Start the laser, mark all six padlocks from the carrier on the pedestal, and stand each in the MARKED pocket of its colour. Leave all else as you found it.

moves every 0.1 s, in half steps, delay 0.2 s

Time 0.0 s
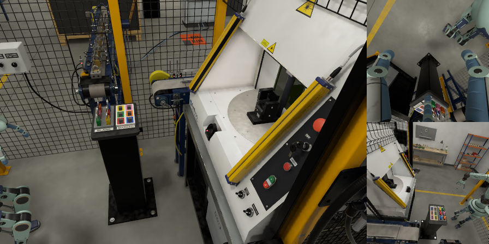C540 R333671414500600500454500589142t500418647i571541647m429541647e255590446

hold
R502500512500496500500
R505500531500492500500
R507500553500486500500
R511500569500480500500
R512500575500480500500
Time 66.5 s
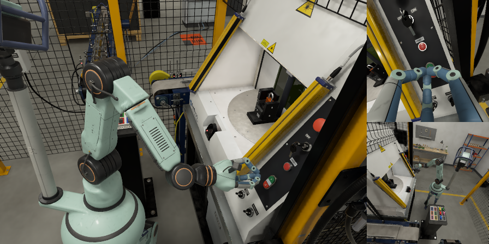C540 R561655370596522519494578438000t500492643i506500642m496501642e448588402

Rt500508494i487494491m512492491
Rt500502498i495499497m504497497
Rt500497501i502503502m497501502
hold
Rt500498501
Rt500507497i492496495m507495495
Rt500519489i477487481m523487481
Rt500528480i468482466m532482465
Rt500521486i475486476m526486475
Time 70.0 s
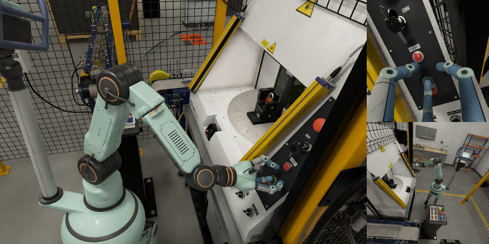C540 R576656370596522519494578438042t500471647i525514646m475514647e459591398

R503502501
Rm499501500
hold
hold
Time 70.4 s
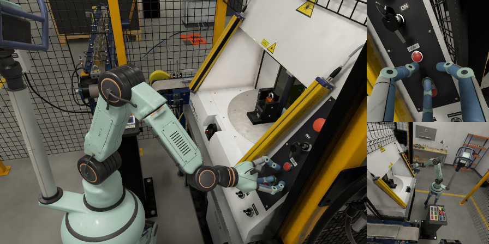C540 R577657370596522519494578438041t500471647i525514646m476513646e459592398

R495496498m498502501
R485492497
R475486495m499501500
R468484494
R462480493m500499500
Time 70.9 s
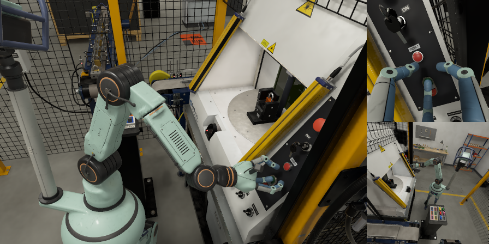C540 R574656369596522519494578438042t500471647i525514646m475515647e457591399

R462480493
R471482493
R479488495
R487494498
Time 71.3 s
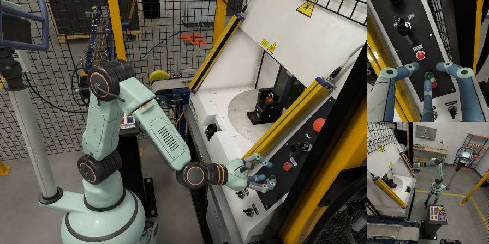C540 R566651368596522519494578438042t500471647i525514646m475514647e450589401

hold
hold
R500500500
hold
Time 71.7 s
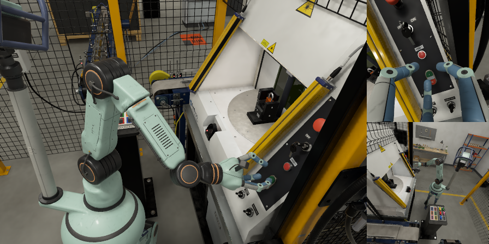C540 R564650367596522519494578438042t500471647i525514646m475514647e449588402

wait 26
R511508503
R524516508
R534522509
R534522509
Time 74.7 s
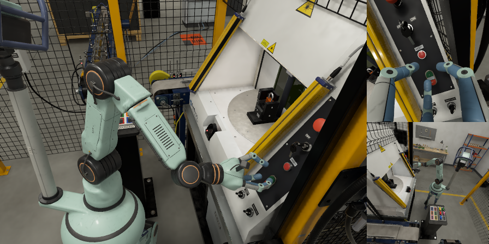C540 R567652368596522519494578438042t500471647i525514646m475514647e451589401

R530518509
R526516507
R522514504
R520510503
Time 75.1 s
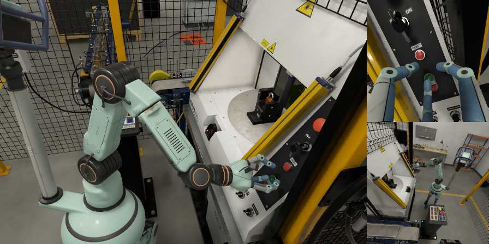C540 R573656370596522519494578438042t500471647i525514646m475514647e457591399

R515508503
R511506503
R508504503
R509502500m499501501
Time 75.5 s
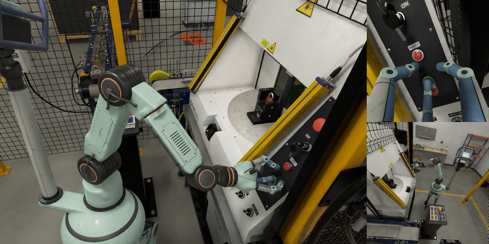C540 R577658371596522519494578438041t500471647i525514646m476513646e460592398

R509502500
Rm498503502
hold
Rm497504502
hold
Rm496504503
R505500502m496505503
R497496499
R487492498m495505503
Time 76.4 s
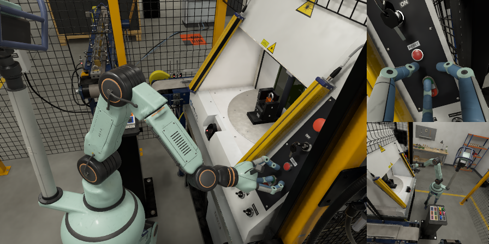C540 R577658371596523519494578438040t500471647i525514646m477513645e460592398

R475486495
R467482493m497502501
R462480493m501498499
R464480492m503497498
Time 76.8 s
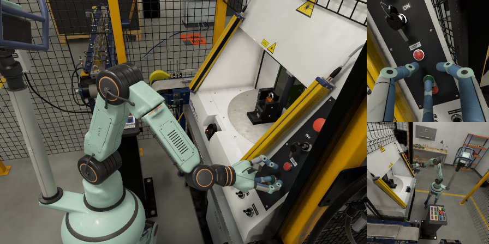C540 R573656370596522519494578438044t500471647i525514646m473517648e455590400

R470482495
R478488496
R487494498
R495496498
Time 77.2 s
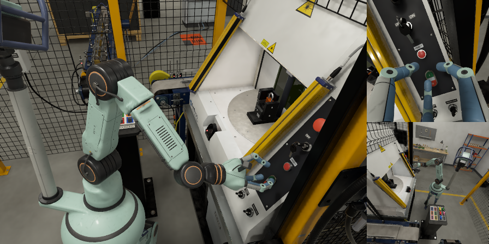C540 R565652369596522519494578438042t500471647i525514646m475515647e449588402

R499498498
hold
hold
hold
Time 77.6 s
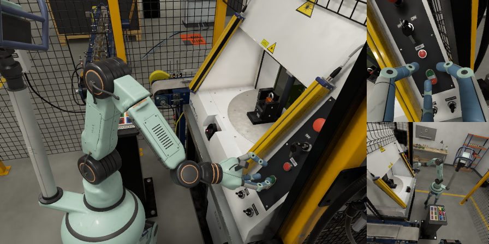C540 R564651368596522519494578438042t500471647i525514646m475515647e449588402

hold
hold
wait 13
R493504508492496502500t500506500i496498500m504497500
R486508516485490506500
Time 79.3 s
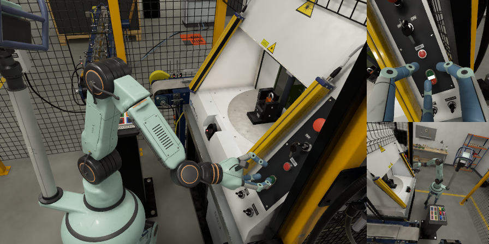C540 R564651368596522519494578438042t500471647i525514646m475515647e449588402

R479512525481486510500t500506500i496498500m504497500
R476514526477482512500t500506500i496498500m504498500
R475514529475480513500t500506500i496498500m504498500
R476514531476482515500t500506500i496498500m505498500
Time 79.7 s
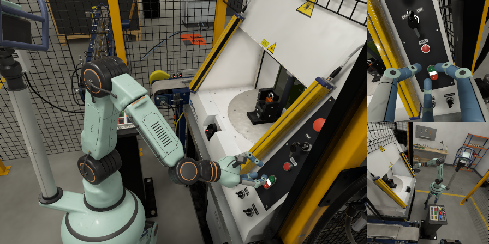C540 R561653372593530523496570428031t500477647i521512647m479512647e446588404

R476514531477482517500t500506500i496497500m505497500
R476514531474482516500t500506500i496497500m504497500
R476516531474482516500t500506500i496497500m505497500
R476514531477482517500t500506500i495498500m505497500
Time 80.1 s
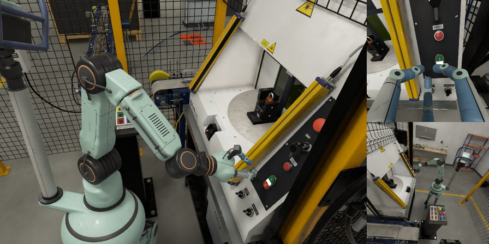C540 R555657379585544529500555416019t500485647i517509647m484509647e441587408

R477514530477482517500t500506500i495498500m505497500
R477514530475482518500t500506500i495498500m505497500
R476514531478482518500i495497500m505497500
R476514531478482518500i495497500m505497500
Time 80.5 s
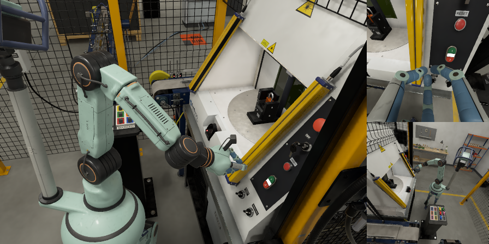C540 R549661386575559530506538408006t500492647i511507647m490506647e436587411

R477516533476482519500t500502499i495497499m505497499
R477514534478482518500i498499499m503498499
R477514537477482517500t500506497i495497497m507496496
R476516540476482515500
